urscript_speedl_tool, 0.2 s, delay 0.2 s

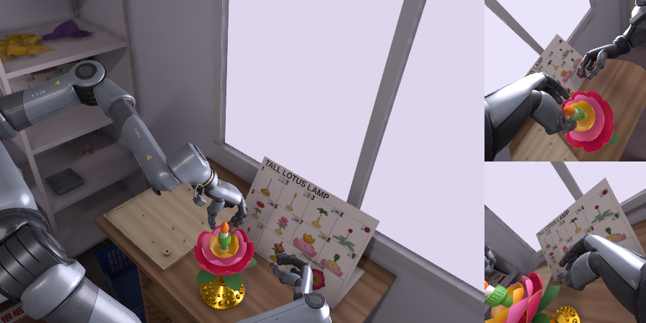R 138 850 679, -69 24 68, 70 0 71, 12, tips 17 33 123, 25 61 125, 6 61 124, -13 40 67. L -9 739 717, -8 100 -4, -93 -9 -36, 43, tips 16 -17 124, 26 -77 124, 6 -77 124, -13 -40 66. Base. Camera 1034, 3 60 80, 100 -5 0

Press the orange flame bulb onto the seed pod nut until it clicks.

speedl(in_tool([-0.025, -0.005, -0.107, 0.00, 0.00, 0.00]), a=5) # right
rq_move(222) # right
set_thumb([0.000, 0.000, 0.000]) # right
set_index([0.000, 0.000, 0.000]) # right
set_middle([0.000, 0.000, 0.000]) # right
set_ring([0.000, 0.000, 0.000]) # right
speedl(in_tool([-0.075, 0.163, -0.056, 0.18, 0.24, -0.44]), a=5) # left
rq_move(95) # left
set_thumb([0.000, 0.000, 0.000]) # left
set_index([0.000, 0.000, 0.000]) # left
set_middle([0.000, 0.000, 0.000]) # left
set_ring([0.000, 0.000, 0.000]) # left
set_base([0.000, 0.000, 0.00])
